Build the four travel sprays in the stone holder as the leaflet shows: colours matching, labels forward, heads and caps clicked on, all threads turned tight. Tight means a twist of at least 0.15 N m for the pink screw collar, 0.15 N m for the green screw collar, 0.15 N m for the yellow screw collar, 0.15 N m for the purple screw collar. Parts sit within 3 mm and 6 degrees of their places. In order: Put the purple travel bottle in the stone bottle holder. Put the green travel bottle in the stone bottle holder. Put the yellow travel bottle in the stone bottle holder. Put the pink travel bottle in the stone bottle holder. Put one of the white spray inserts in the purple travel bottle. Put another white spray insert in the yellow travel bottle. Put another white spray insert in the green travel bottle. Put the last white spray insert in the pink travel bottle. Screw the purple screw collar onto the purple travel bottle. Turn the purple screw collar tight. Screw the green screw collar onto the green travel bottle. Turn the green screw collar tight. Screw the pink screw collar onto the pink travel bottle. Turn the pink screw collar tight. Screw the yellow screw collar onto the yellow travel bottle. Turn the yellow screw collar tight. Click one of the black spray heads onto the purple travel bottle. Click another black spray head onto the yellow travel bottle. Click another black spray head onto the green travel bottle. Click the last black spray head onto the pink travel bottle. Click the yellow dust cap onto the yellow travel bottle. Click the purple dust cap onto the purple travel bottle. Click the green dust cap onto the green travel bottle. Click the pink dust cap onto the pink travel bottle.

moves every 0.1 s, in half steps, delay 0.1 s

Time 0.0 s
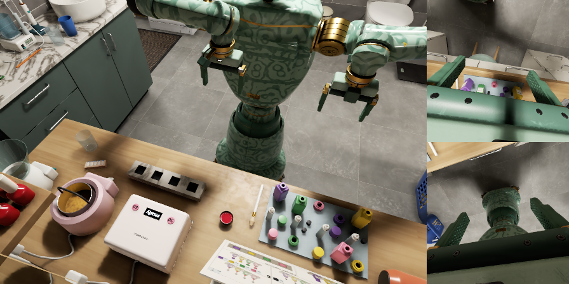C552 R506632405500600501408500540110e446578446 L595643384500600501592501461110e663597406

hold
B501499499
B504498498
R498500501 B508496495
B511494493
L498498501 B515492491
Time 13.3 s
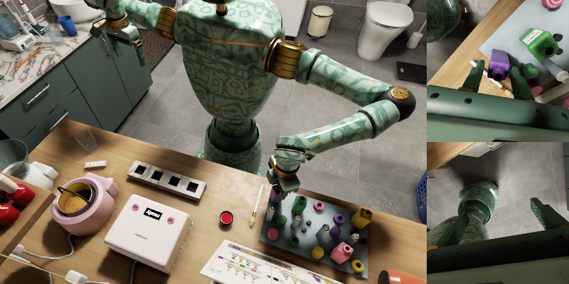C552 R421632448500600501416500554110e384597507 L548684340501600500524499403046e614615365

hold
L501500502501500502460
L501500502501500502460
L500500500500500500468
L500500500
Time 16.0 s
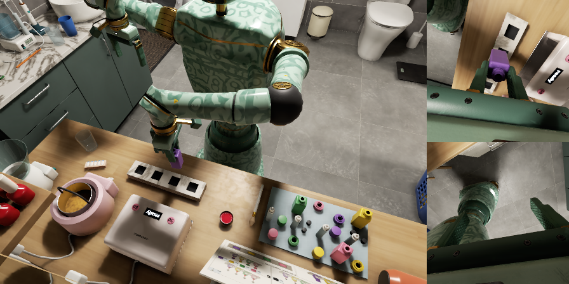C552 R421632448500600501416499554110e384597506 L460658361502600500477500403032e530596350

L370510528499516503500
L376524528499512503500
L394550524499510504500
L416570520499508504500
L447564511
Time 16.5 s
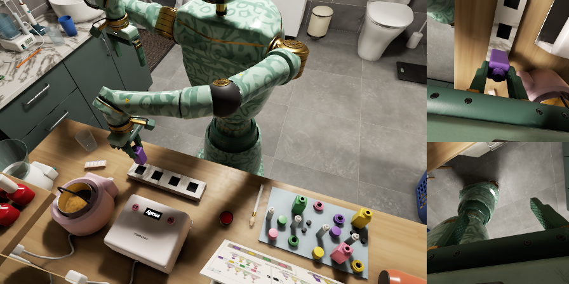C552 R421632448500600501416499554110e384597506 L429668368501600501466501406032e501608367

L472544504499502503500
L489522500
L497508499498500501500
hold
hold
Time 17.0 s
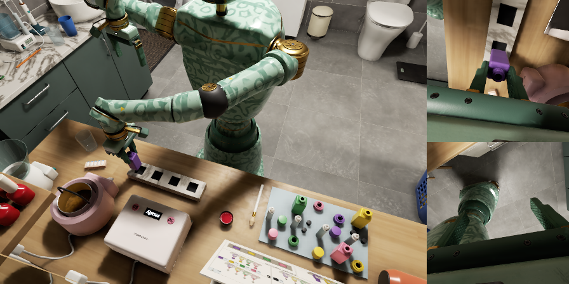C552 R421632448500600501416500554110e384597507 L425674368500600500465500406032e497613371

L508506497e508494493
L516514496
L516518496
L510520498500502500500
L504518499
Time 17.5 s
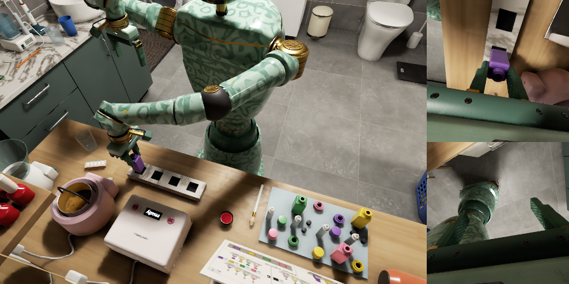C552 R421632448500600501416500554110e384597507 L428678368500600500465500406032e499613368

L500514500
L500516500
L501520502
L501520502
L500516500
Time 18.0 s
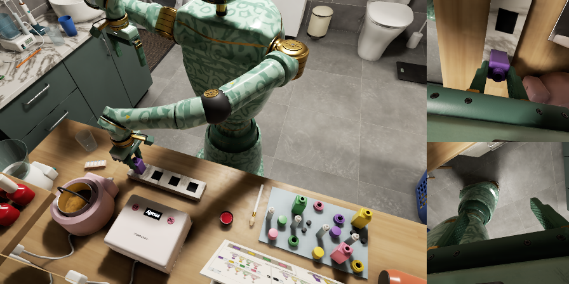C552 R421632448500600501416500554110e384597507 L428683368500600500464500407032e499617368

L502510499
L502504499
hold
hold
L500504500500500500514
hold
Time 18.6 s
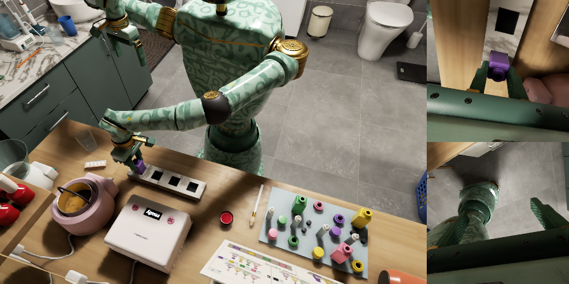C552 R421632448500600501416500554110e384597507 L428684368500600500464500407032e499618368

hold
hold
L503488501
L503470501
L500452500
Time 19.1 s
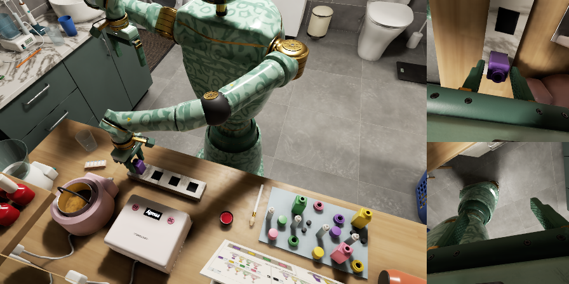C552 R421632448500600501416500554110e384597506 L428684368500600500464500407046e500616368

L501436502
L510442498
L528468494
L552490485e546476458
L577496478
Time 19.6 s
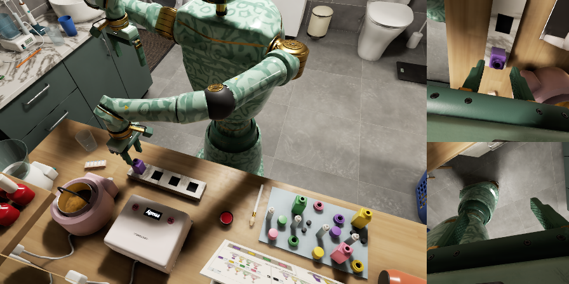C552 R421632448500600501416500554110e384597507 L432672367500600500464500407046e506608362

L600498472
L616500468502498499500
L624500466
L626500465
L628500466499498498500
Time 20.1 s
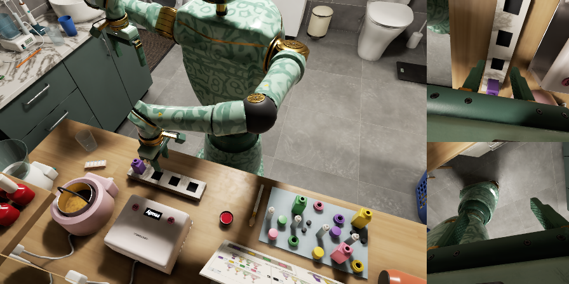C552 R421632448500600501416500554110e384597507 L460671358499600500465499406046e535604346

L628500466
L628500466501498497500
L627502464
L628502466501498497500
L628500466
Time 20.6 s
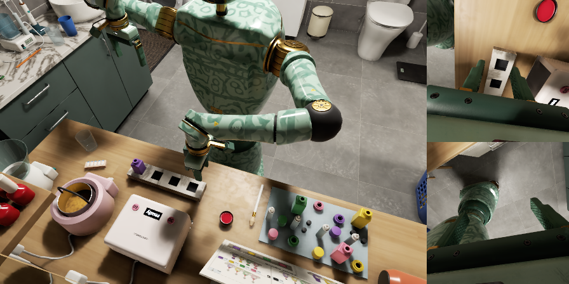C552 R421632448500600501416500554110e384597507 L491671350499600500466499406046e563605343

L628500466501498497500
L628500466
L628500466
L628500466
L628502466501498497500
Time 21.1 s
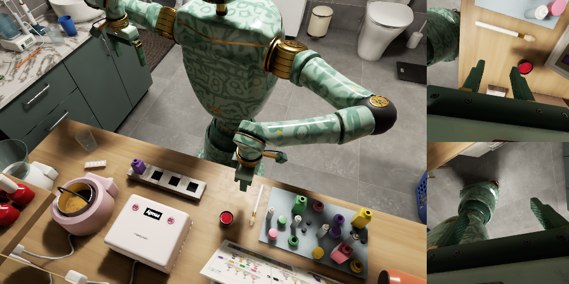C552 R421632448500600501416500554110e384597507 L528671340499600500468500405046e602611355

L628502466
L621500469
L605500472499498496500
L582502479
L554502485
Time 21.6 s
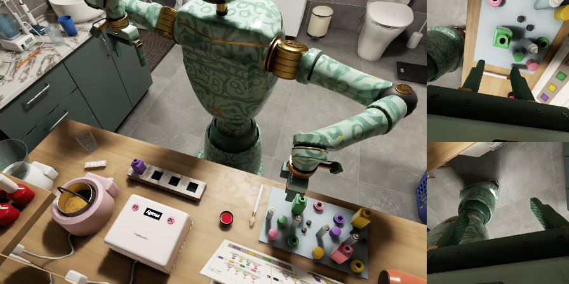C552 R422632448500600501416500554110e384597507 L558672332499600500469500405046e620617372

L529502492
L512502498
hold
hold
hold
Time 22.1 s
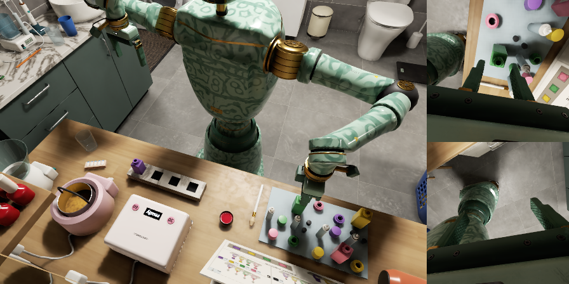C552 R421632448500600501416500554110e384597507 L564672330500600500469500405046e622617374

L499510498
L499522498500502500500
L500540500
L502552499
L502546499
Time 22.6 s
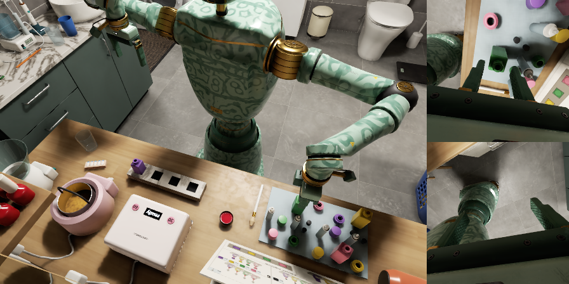C552 R421632448500600501416500554110e384597507 L564680330500600500468500405046e621618373

L501530502
L501514502
hold
hold
L500498500500500500460
L500498500500500500460
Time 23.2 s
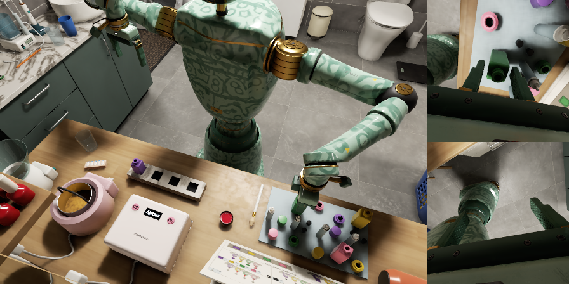C552 R421632448500600501416500554110e384597507 L564684330500600500468500405046e621618373

L500500500500500500460
L501500502500500500490
L501500502500500500490
L500500500500500500490
hold
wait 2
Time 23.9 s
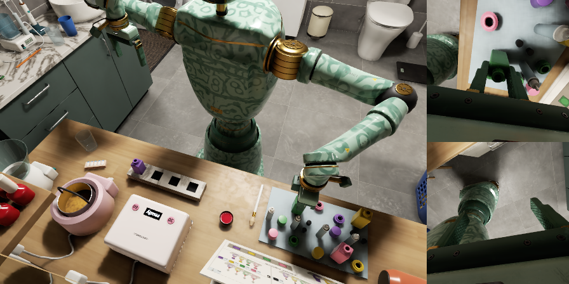C552 R421632448500600501416500554110e384597507 L564684330500600500468500405032e621618373

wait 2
L501480502
L499456503
L487426505
L469404507
L441404513
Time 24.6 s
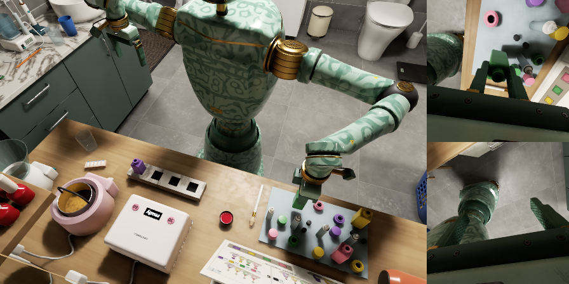C552 R422632448500600501416499554110e384597507 L561670331500600499469499405032e620617372

Re500502500 L416418520e454466449
L391450527e436456436
L375476531501502502500
L367494533501502502500
L367498533
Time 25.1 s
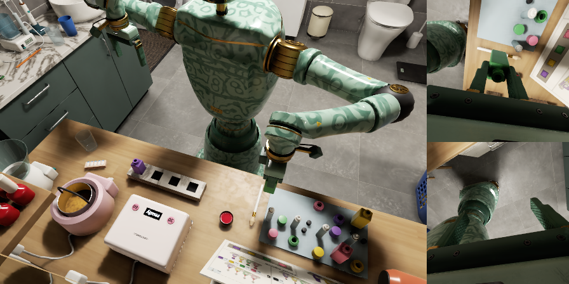C552 R421632448500600501416499554110e384597506 L532658338501600500468500405032e602607355

L367500533
L367500533501502502500e382466456
L367498533e377472466
L367498533e372482476
L366500536499502504500e370488488
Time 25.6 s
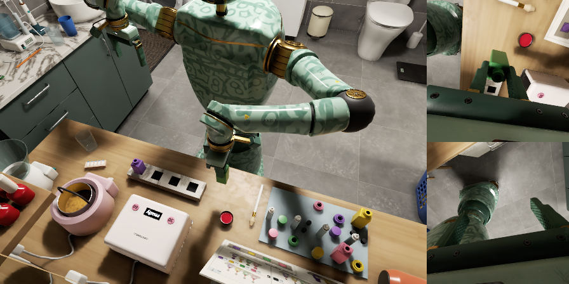C552 R421632448500600501416499554110e384597506 L497658346502600500467501406032e568599344

L368502535
L372514534
L379532531
L403556525
L428572518
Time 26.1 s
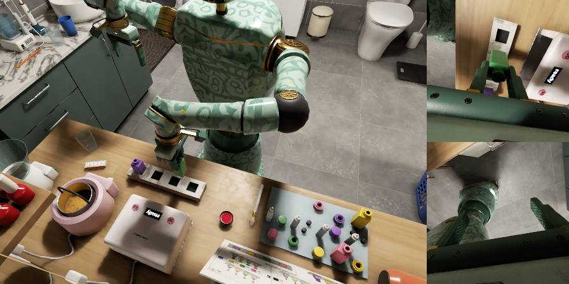C552 R421632448500600501416499554110e384597506 L465665355501600500466501406032e536602346

L459564511
L482546504
L494524502
hold
hold
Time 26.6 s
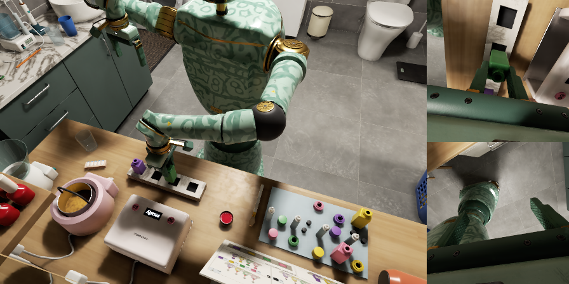C552 R421632448500600501416500554110e384597507 L459675356500600500466500406032e530609347

hold
L508504497500502500500
L514510497
L512514498
L508514497
L504514499
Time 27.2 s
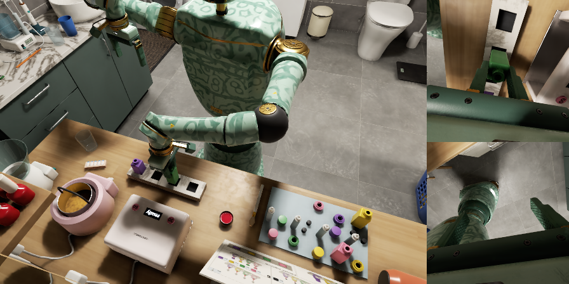C552 R421632448500600501416500554110e384597507 L461677356500600500465500406032e532610347

L503514501
L501518502
L500520500
L500520500
L501516502
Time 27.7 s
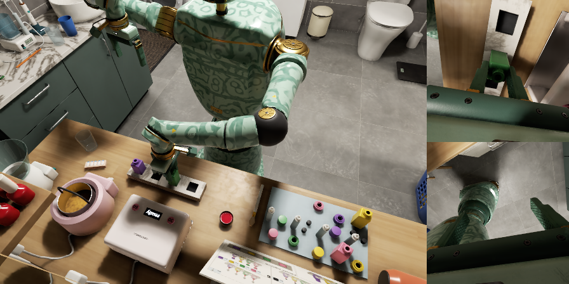C552 R421632448500600501416500554110e384597507 L461683355500600500465500406032e532614346

L501510502
L500504500
hold
hold
L502504499500500500514
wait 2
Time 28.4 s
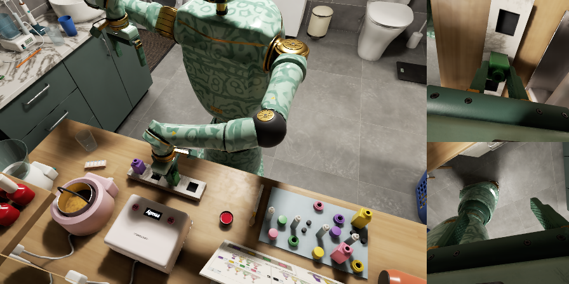C552 R421632448500600501416500554110e384597507 L461684355500600500465500406032e531614346

hold
hold
hold
L500500500
hold
L501494502
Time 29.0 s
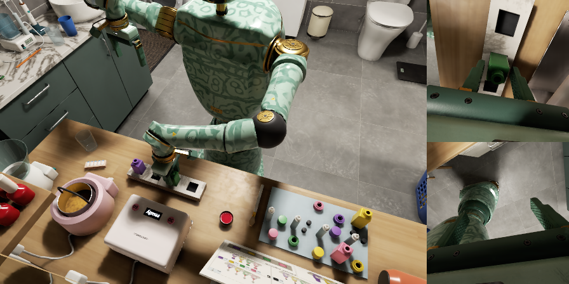C552 R421632448500600501416500554110e384597507 L461685355500600500465500406046e532615346

L501480502
L500464500
L500444500
L504436501
L516454498
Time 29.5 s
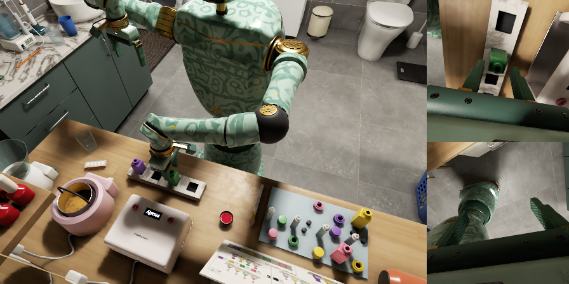C552 R421632448500600501416500554110e384597507 L461676355500600500465500406046e532610346

L533480492500502500500
L560494484
L586498479500502500500
L607500474
L619500471501504497500
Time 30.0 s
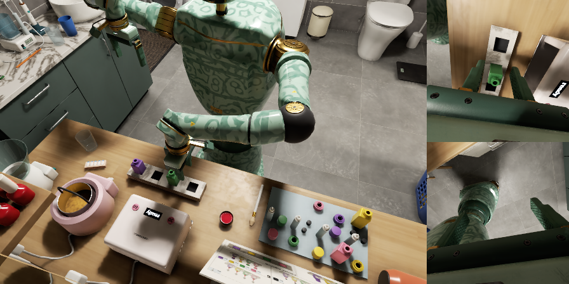C552 R421632448500600501416500554110e384597507 L480672351499600500464499407046e551606343

L625500469501504497500
L625500469499504498500
L627500469499504498500
L628500471501506497500
L628500471501506497500
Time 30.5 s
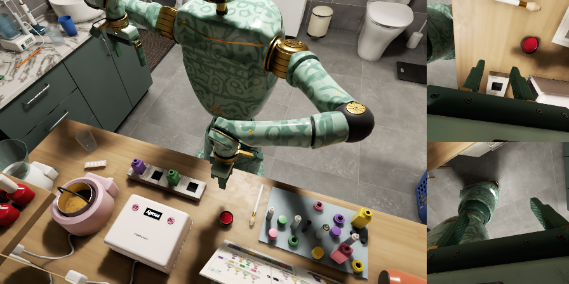C552 R421632448500600501416500554110e384597507 L513672342499600500460499408046e585609347

L625500469501506497500
L627500469501508497500
L628500471501508497500
L628500471499508498500
L628500471499506498500
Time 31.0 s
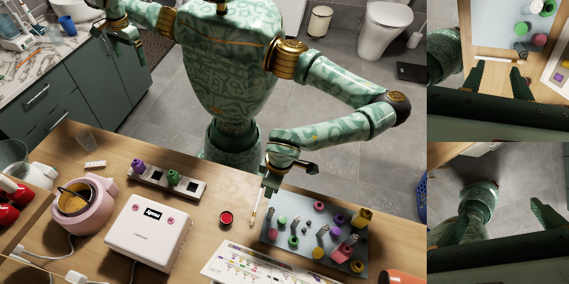C552 R421632448500600501416500554110e384597507 L546671334499600500454500411046e613615364

L628500471501506497500
L627500469501506497500
L627502469499506498500e540518562
Re501498502 L628500471499504498500e535522555
L626500471e525520546
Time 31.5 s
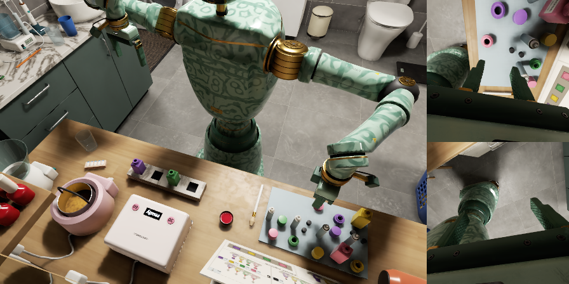C552 R421632448500600501416500554110e384597507 L580672326499600500449500414046e627620381

L622500473499502498500
L610502475499504498500
L592502477
L567510484
L542516491
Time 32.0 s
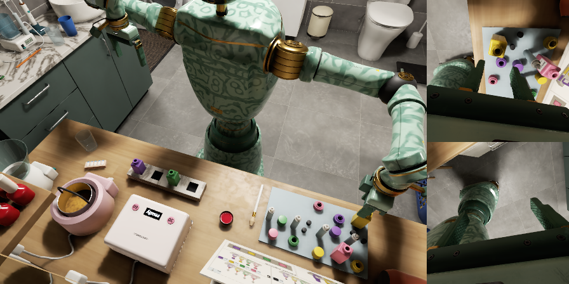C552 R421632448500600501416500554110e384597507 L606673319499600500447499415046e630621388

L520512497
hold
L502500499
L500500500
L500502500
L499508498
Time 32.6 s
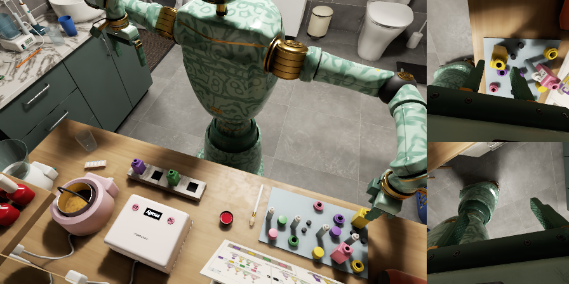C552 R421632448500600501416500554110e384597507 L608674319500600500447500415046e630621388

L499516496
L499532498
L500542500e497508497
L500536500500500500500e497508499
L500522500500500500500e497504499
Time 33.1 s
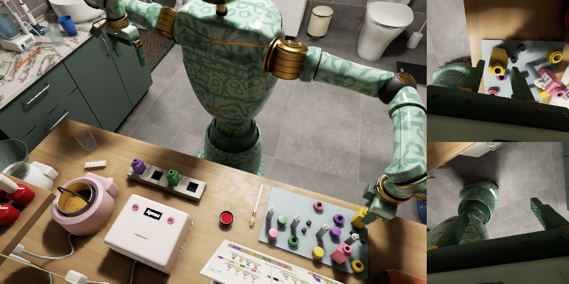C552 R421632448500600501416499554110e384597507 L608682318500600500447500415046e629623387

L501510502e500500500
Le500502500
hold
L500498500500500500460
L500498500500500500460
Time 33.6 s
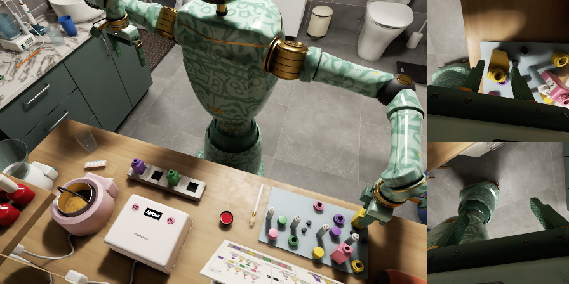C552 R421632448500600501416500554110e384597507 L608684318500600500447500415044e629623387

L500500500500500500468
L500500500
hold
hold
L501480502
L499456503
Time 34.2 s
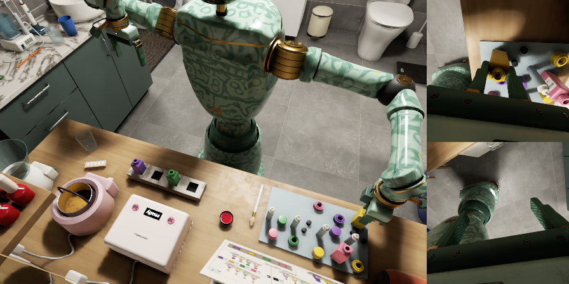C552 R421632448500600501416500554110e384597507 L608684318500600500447500415032e629623387

L487426505
L469404509
L442404515
L414420521500498500500
L389452528
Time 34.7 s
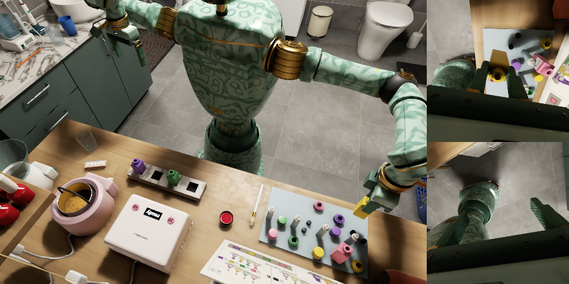C552 R421632448500600501416499554110e384597507 L599663321500600499448500415032e629619385

L374480533503498501500
L367494533503496501500
L366498534501496502500
L364500537501496502500
L366500536501496502500e445484431
